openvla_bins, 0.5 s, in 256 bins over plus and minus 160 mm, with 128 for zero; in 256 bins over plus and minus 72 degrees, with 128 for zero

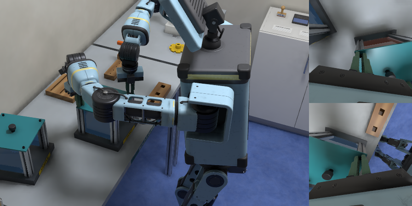R -108 -49 1888, -3 78 62, 99 -8 14, 8. L -317 0 1818, -4 79 62, 72 -41 56, 9. Base. Camera 1325, 3 -78 -62

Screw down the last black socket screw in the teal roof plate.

128 128 128 130 89 97 54 129 128 128 130 88 96 55 128 128 128
